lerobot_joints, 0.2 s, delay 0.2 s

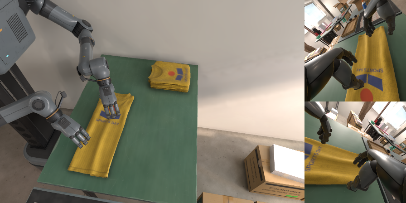R joints -17 33 -24 131 -11 -77 64, 434 -257 79, 7 5 -100, 88 -46 4, 61, tips 16 8 123, 27 85 125, 6 85 124, -16 85 121. L joints 43 24 -61 97 41 -58 13, 524 -105 82, 0 -1 -100, -51 86 0, 61, tips 17 -8 124, 27 -85 124, 6 -85 124, -16 -85 121. Torso joints 665. Base. Camera 799 -641 858, -7 62 -78, 99 14 2
{"right_j1.pos": -17.0, "right_j2.pos": 32.8, "right_j3.pos": -24.4, "right_j4.pos": 131.1, "right_j5.pos": -10.9, "right_j6.pos": -77.3, "right_j7.pos": 64.0, "right_grip.pos": 63, "right_thumb_x.pos": 16.4, "right_thumb_y.pos": 7.8, "right_thumb_z.pos": 123.4, "right_index_x.pos": 27.0, "right_index_y.pos": 85.1, "right_index_z.pos": 124.8, "right_middle_x.pos": 5.6, "right_middle_y.pos": 85.4, "right_middle_z.pos": 124.1, "right_ring_x.pos": -16.0, "right_ring_y.pos": 85.2, "right_ring_z.pos": 121.3, "left_j1.pos": 43.0, "left_j2.pos": 23.7, "left_j3.pos": -60.7, "left_j4.pos": 97.3, "left_j5.pos": 41.4, "left_j6.pos": -57.9, "left_j7.pos": 12.9, "left_grip.pos": 64, "left_thumb_x.pos": 16.8, "left_thumb_y.pos": -7.6, "left_thumb_z.pos": 123.6, "left_index_x.pos": 27.1, "left_index_y.pos": -85.2, "left_index_z.pos": 124.5, "left_middle_x.pos": 5.6, "left_middle_y.pos": -85.3, "left_middle_z.pos": 124.3, "left_ring_x.pos": -16.0, "left_ring_y.pos": -85.3, "left_ring_z.pos": 121.3, "t1.pos": 664.7, "forward.pos": 0.0, "left.pos": 0.0, "turn_left.pos": 0.0}

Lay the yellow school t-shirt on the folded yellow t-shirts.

{"right_j1.pos": -12.0, "right_j2.pos": 23.5, "right_j3.pos": -30.8, "right_j4.pos": 126.1, "right_j5.pos": -22.4, "right_j6.pos": -88.7, "right_j7.pos": 75.6, "right_grip.pos": 64, "right_thumb_x.pos": 16.5, "right_thumb_y.pos": 7.9, "right_thumb_z.pos": 123.4, "right_index_x.pos": 27.5, "right_index_y.pos": 85.2, "right_index_z.pos": 124.8, "right_middle_x.pos": 5.6, "right_middle_y.pos": 85.5, "right_middle_z.pos": 124.1, "right_ring_x.pos": -16.4, "right_ring_y.pos": 84.8, "right_ring_z.pos": 121.2, "left_j1.pos": 48.8, "left_j2.pos": 20.7, "left_j3.pos": -61.2, "left_j4.pos": 88.3, "left_j5.pos": 54.3, "left_j6.pos": -54.7, "left_j7.pos": -2.6, "left_grip.pos": 64, "left_thumb_x.pos": 16.9, "left_thumb_y.pos": -8.3, "left_thumb_z.pos": 123.5, "left_index_x.pos": 27.4, "left_index_y.pos": -85.4, "left_index_z.pos": 124.5, "left_middle_x.pos": 5.6, "left_middle_y.pos": -85.5, "left_middle_z.pos": 124.3, "left_ring_x.pos": -16.1, "left_ring_y.pos": -84.7, "left_ring_z.pos": 121.0, "t1.pos": 664.4, "forward.pos": 0.0, "left.pos": 0.0, "turn_left.pos": 0.0}
